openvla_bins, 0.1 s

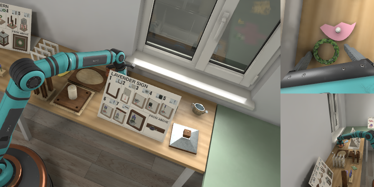R -92 -92 1604, 25 61 75, 2 77 -64, 106. Base. Camera 1953, 15 -63 -76

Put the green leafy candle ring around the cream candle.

128 128 128 128 128 128 161 128 128 128
